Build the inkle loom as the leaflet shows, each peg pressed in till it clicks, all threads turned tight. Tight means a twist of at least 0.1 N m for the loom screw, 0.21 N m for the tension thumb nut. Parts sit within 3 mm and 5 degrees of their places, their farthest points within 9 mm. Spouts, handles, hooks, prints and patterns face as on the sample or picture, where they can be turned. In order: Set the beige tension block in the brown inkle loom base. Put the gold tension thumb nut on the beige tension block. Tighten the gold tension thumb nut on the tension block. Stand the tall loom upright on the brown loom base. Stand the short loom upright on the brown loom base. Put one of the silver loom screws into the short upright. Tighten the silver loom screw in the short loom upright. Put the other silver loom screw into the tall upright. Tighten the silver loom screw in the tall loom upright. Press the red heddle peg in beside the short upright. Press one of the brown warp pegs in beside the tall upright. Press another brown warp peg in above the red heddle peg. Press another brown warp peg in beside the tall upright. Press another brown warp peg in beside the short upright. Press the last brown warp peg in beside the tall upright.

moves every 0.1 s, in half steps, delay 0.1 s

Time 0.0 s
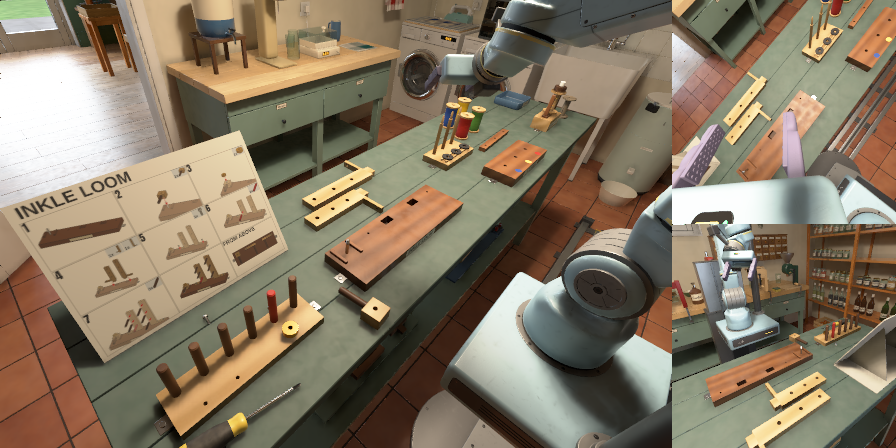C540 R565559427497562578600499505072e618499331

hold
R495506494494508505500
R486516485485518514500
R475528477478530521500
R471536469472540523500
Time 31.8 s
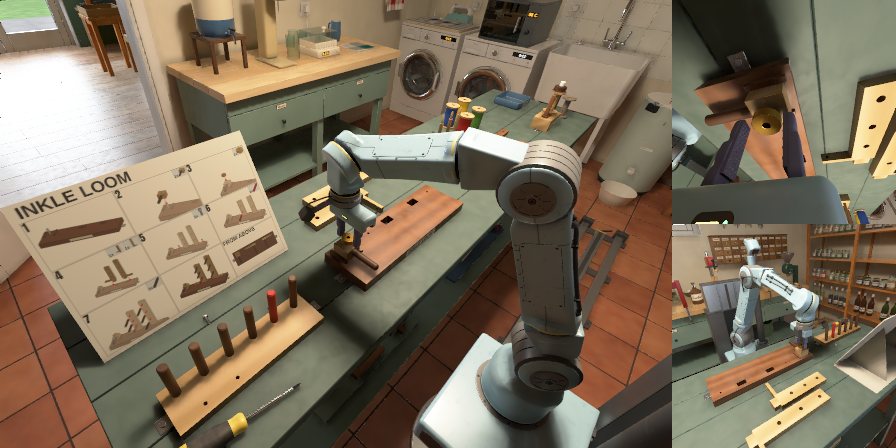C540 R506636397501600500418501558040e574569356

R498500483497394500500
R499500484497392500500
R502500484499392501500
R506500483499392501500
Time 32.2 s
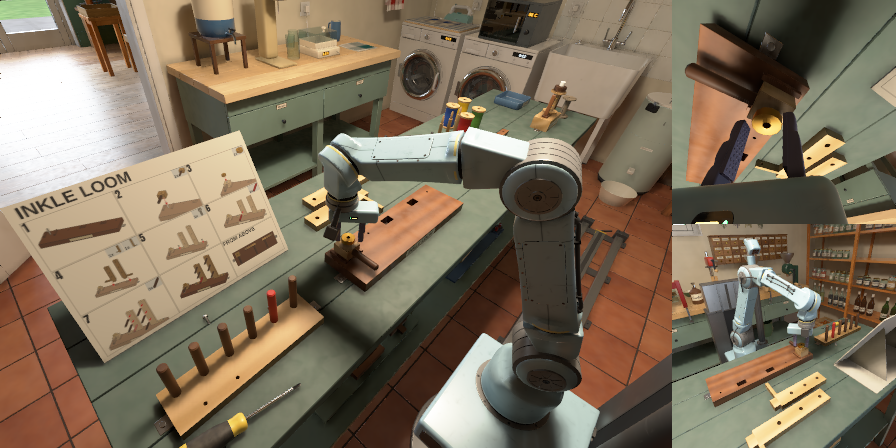C540 R505636394501600499402501481040e577568357

R508500485500392500500
R510500488499394499500
R513498491497394500500
R516500493499394501500
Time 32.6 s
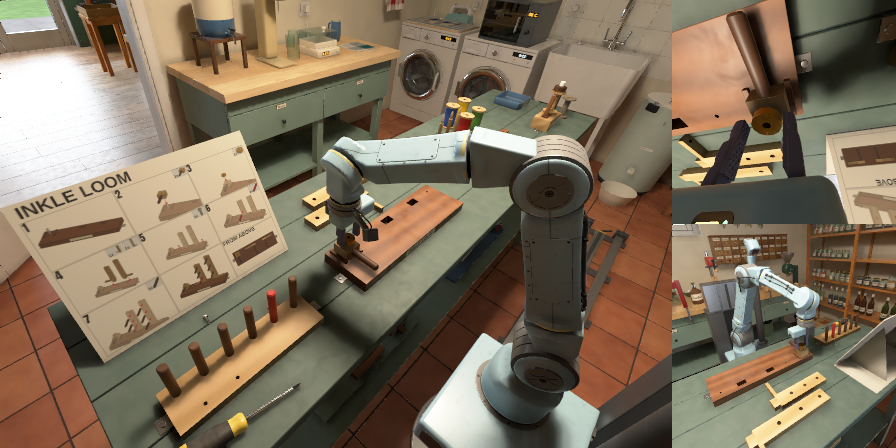C540 R507636390501600500445500417040e580567358

R516500496499396501500
R516500499497398500500
R516500502497400500500
R516498502499402501500
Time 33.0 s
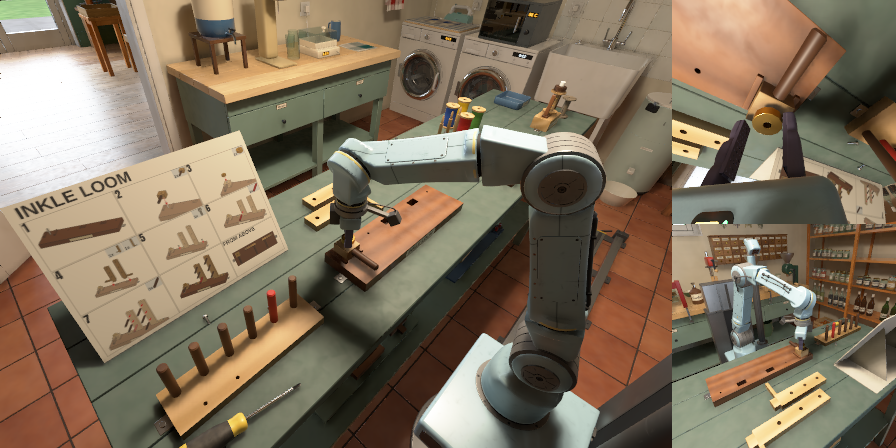C540 R510636390501600499519499402040e583566359

R514498506499402501500
R512500510500402500500
R509502513500402500500
R507500513497402500500
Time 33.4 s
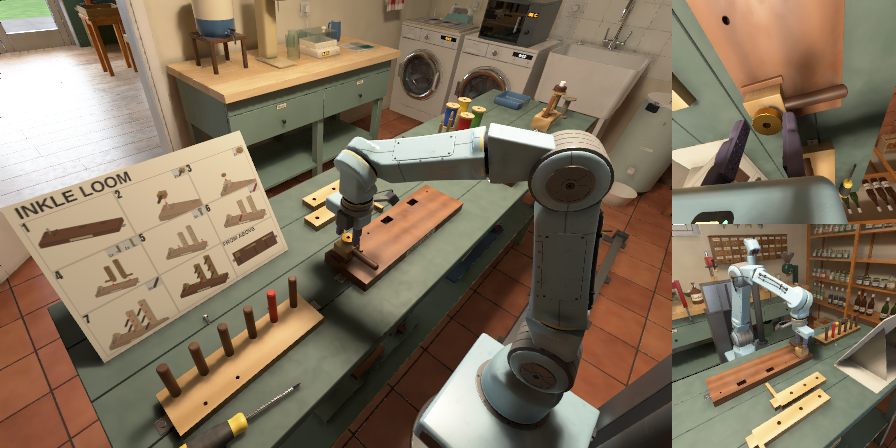C540 R513636391501600500580499440040e586566360

R504500513497402500500
R501500516499404501500
R498500513499420501500
R497500508499442499460
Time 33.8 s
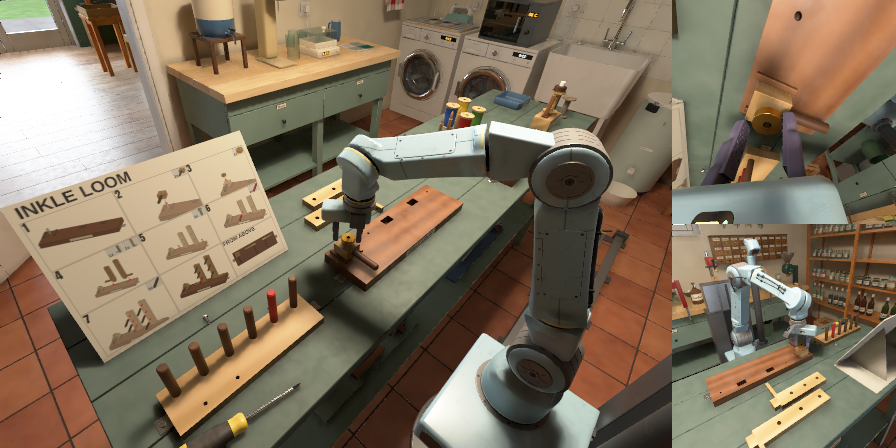C540 R514636395500600500600500507040e586566363

R497500500500492500500
R497500494500552500500
R498500489500588500500
R498500489503598500500
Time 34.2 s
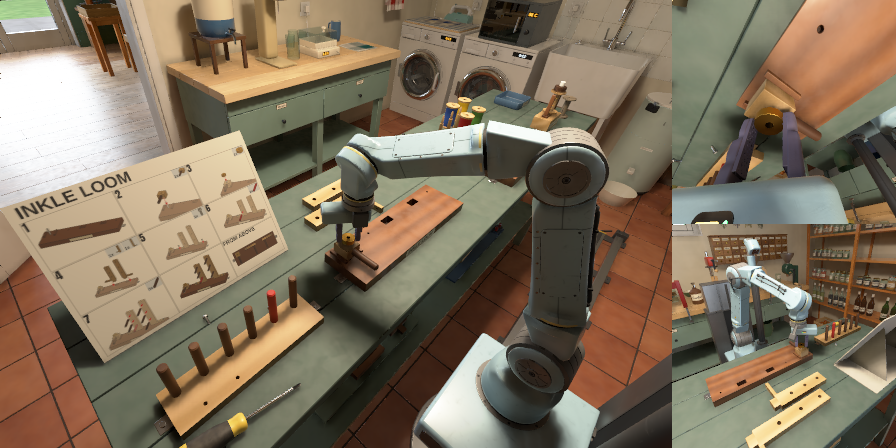C540 R514636394501600499600499497030e586566362

R495500489503600500500
R493500490503600500500
R492500491503600500500
R489500494503598500500
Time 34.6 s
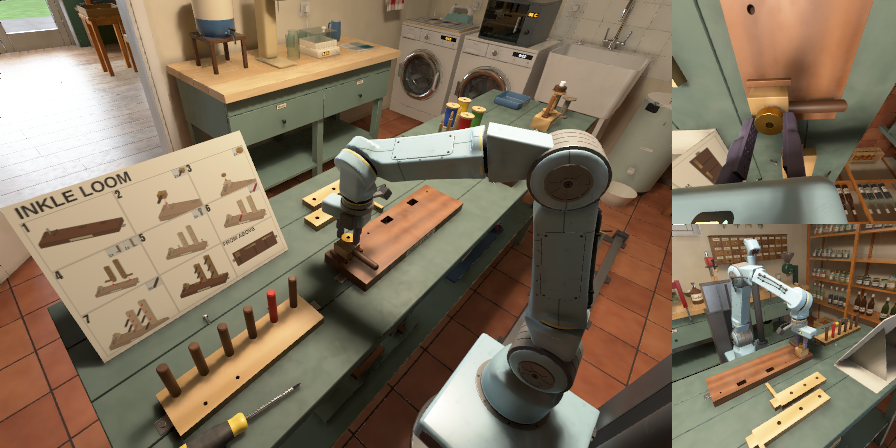C540 R512636392500600500571499430030e585566360

R489500497501596499500
R487500498503598500500
R487500501504600499500
R486500502504604499500
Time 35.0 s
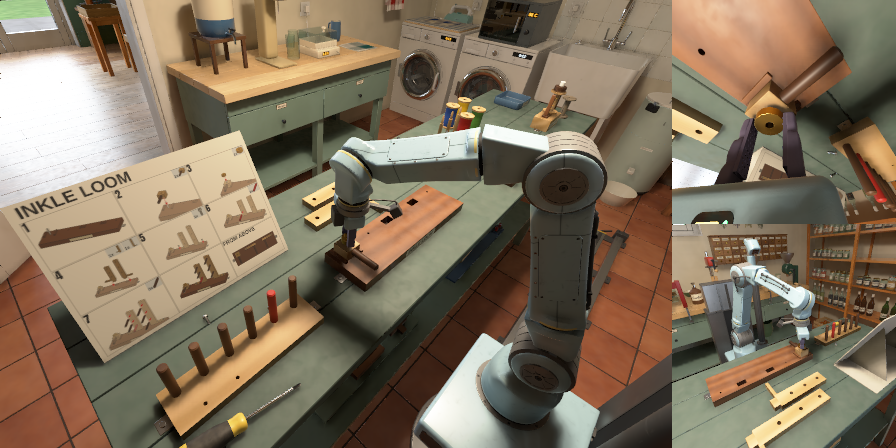C540 R510636390500600499507499400030e582567359

R489500505503604500500
R488500508503602500500
R490500510504604499500
R491500511503606497500
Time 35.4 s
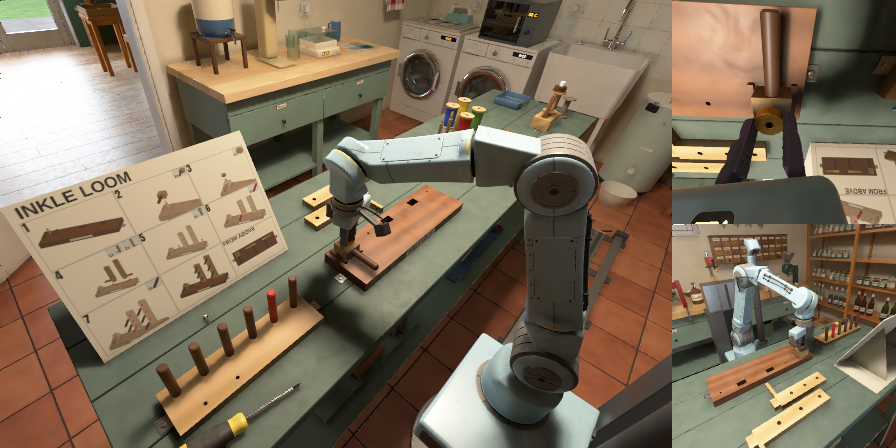C540 R507636391500600499435500424030e579568358

R494500514501606499500
R497500514503608497500
R498500516503608497500
R501500516503608497500
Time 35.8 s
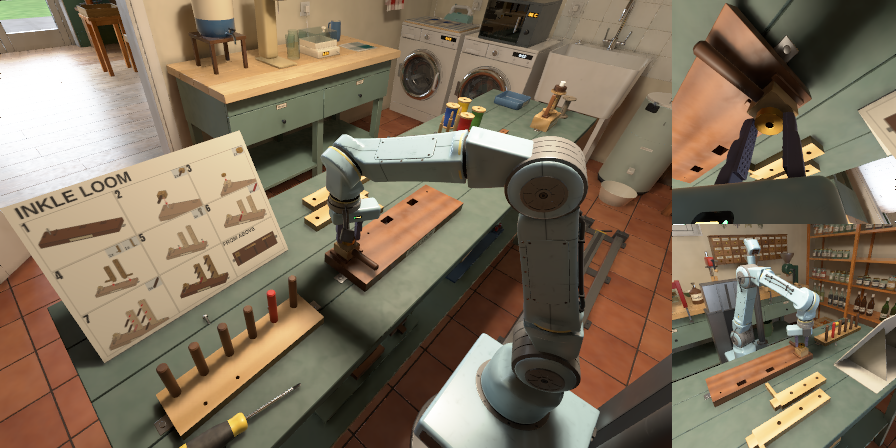C540 R506636394500600499400500494030e576568357

R505500514503608497500
R507500513503606497500
R508500512501608499500
R511500509501606499500
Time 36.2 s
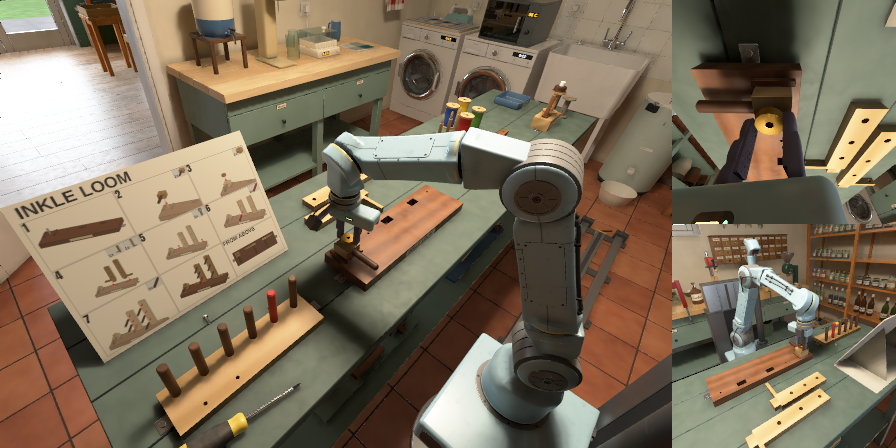C540 R507636397501600500427501568030e575569355

R511500506501606499500
R513500505501606499500
R513500502503604500500
R511500500504596499500
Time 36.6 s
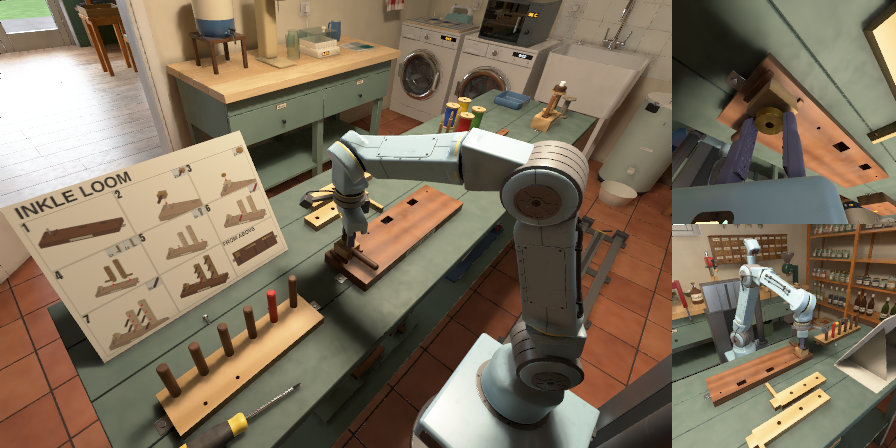C540 R510636398500600499497501600030e575568353

R507500499501572499500
R504500499501548499500
R501500499503522500500
R500500500
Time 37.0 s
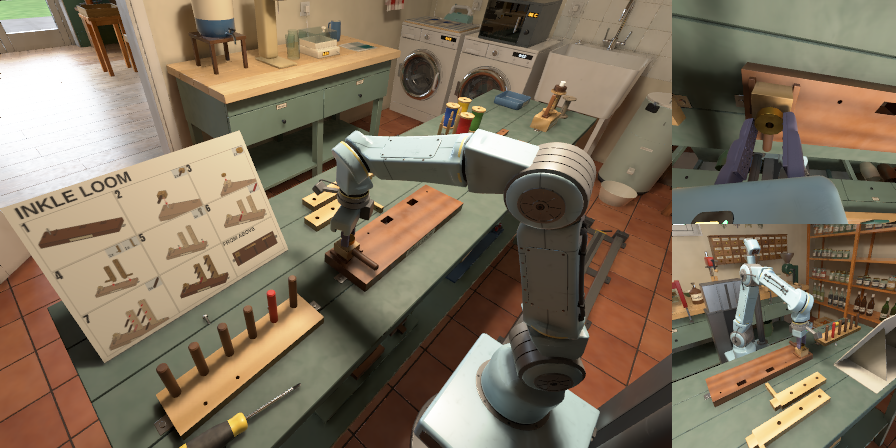C540 R511636398501600499543500590030e576568351

hold
R499500501
R499500501500490500510
R493500504500454500500
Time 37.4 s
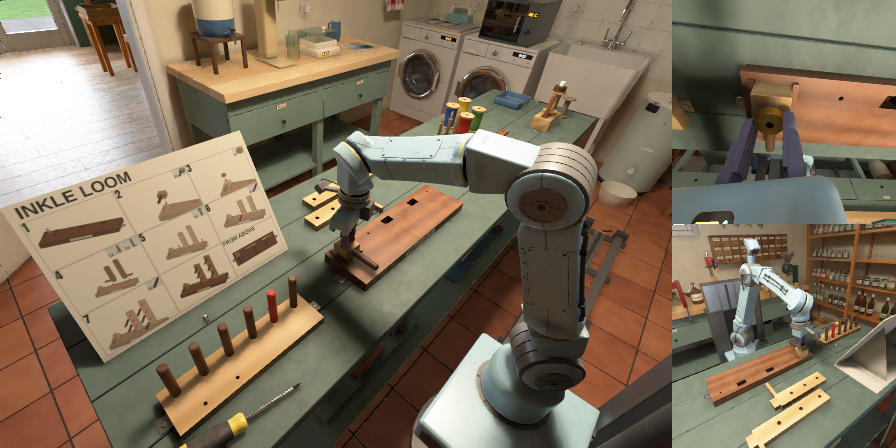C540 R511636398500600499541500591031e576568351

R489500505500416500500
R487500504500400500500
R484500501499396501500
R484500498497392500500
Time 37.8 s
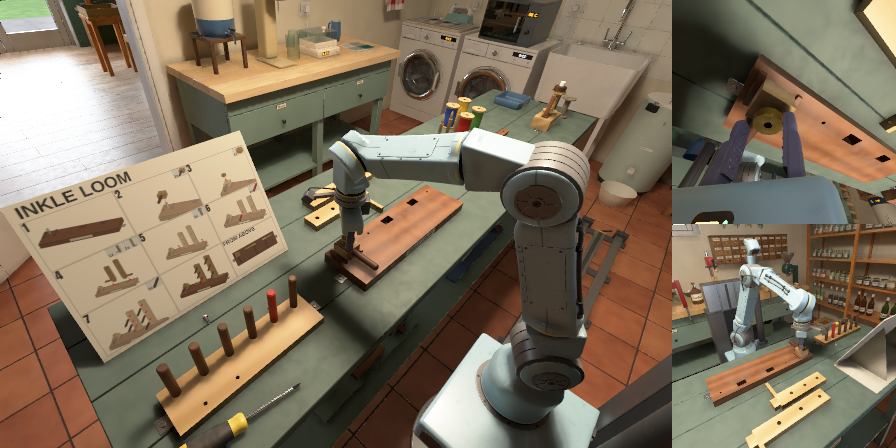C540 R508636398500600500473500596040e575569354

R486502494499394499500
R488500490500392500500
R489500486499392501500
R493500484497394500500
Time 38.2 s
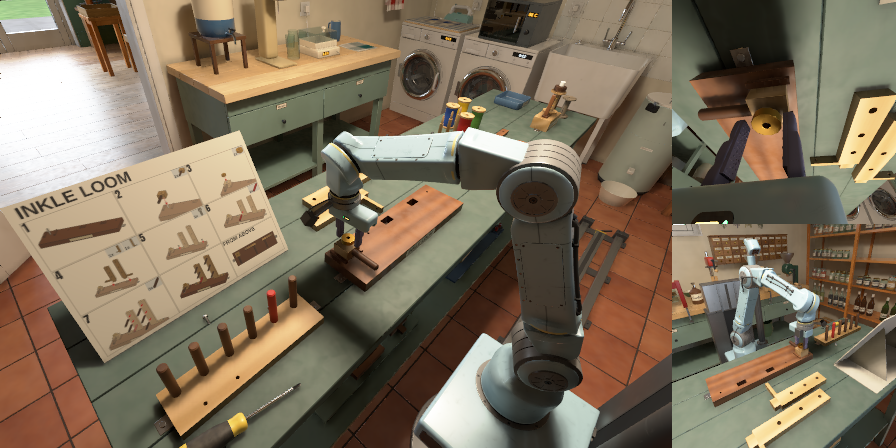C540 R506637396501600500412501547040e575569356

R496500484497394500500
R499498484499392501500
R502500484499392501500
R506500483500394500500
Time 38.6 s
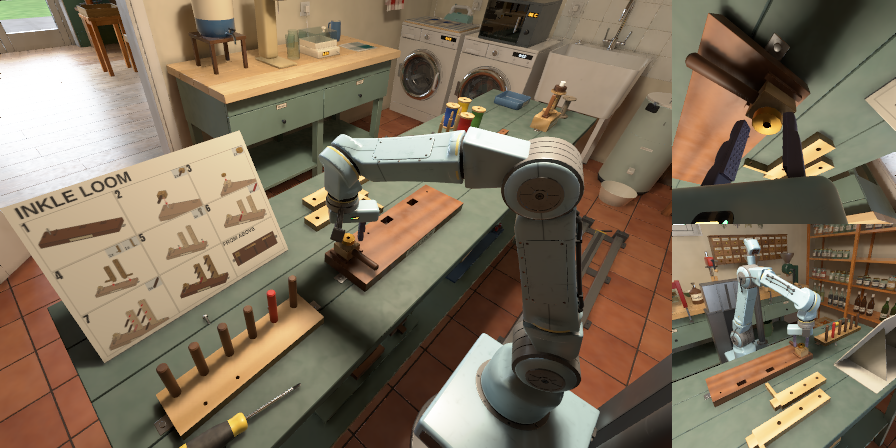C540 R505636393500600500405500469040e577568358

R509500486499396499500
R512500486497394500500
R513500491499396501500
R516498493499398501500
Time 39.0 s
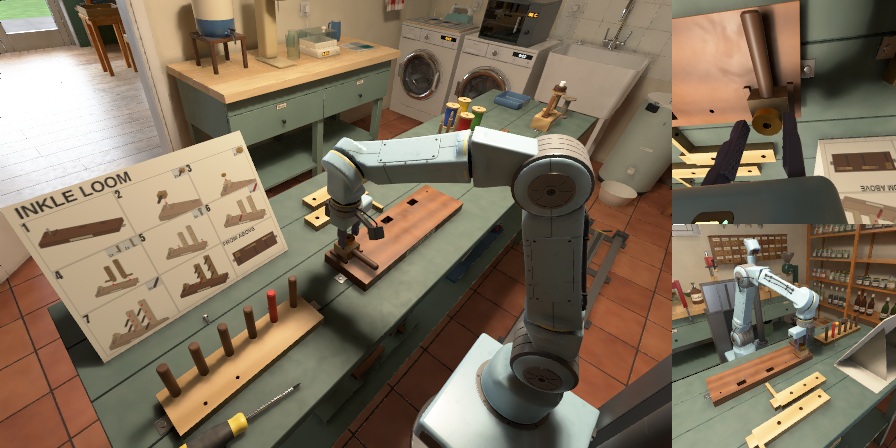C540 R508636390500600500456500410040e580567358

R516500496497398500500
R516500499499400499500
R516500502500402500500
R514500506499402501500
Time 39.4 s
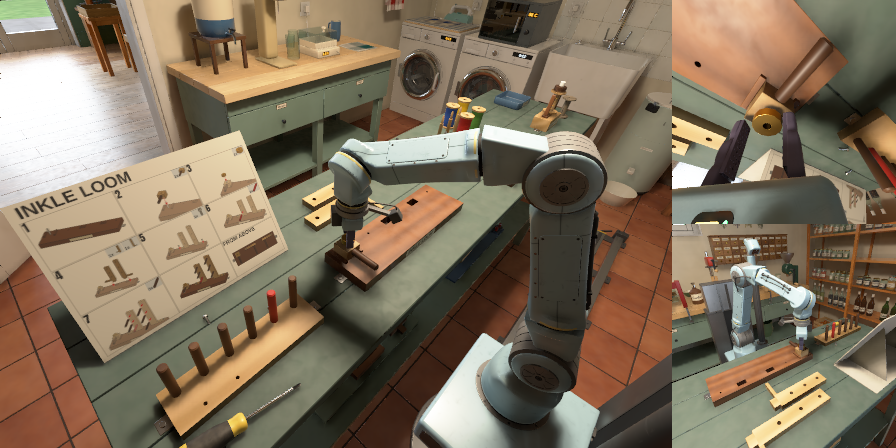C540 R511636390501600500529500404040e584566359

R512500507497402500500
R511500509497400500500
R510500510499402501500
R508500514499402501500
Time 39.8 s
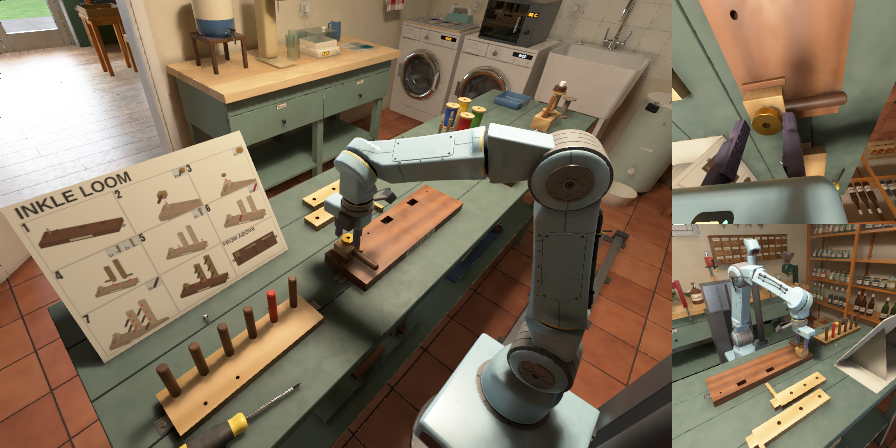C540 R514636392501600500586499449040e586566360

R504500516499404501500
R501500516497402500500
R497500511499418499500
R496500507500446500460
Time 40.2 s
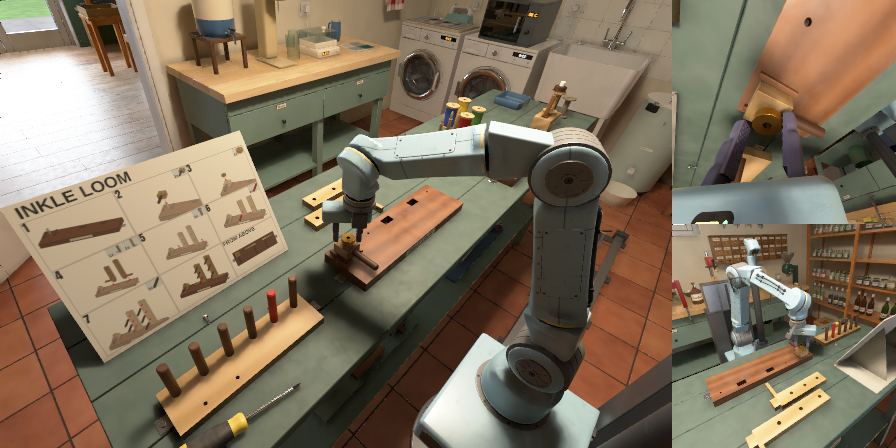C540 R514636395501600500599499515040e586566363

R497500500500500500500
R499500493500558500500
R498500489501590501500
R496500487503598500500
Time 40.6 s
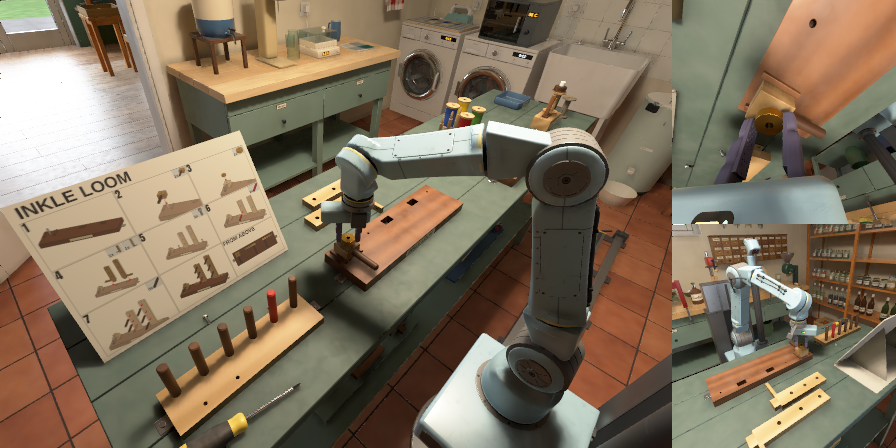C540 R514636394501600500599499486030e586566362

R495500489501600499500
R493500490503598500500
R492500491503596500500
R490500493503600500500
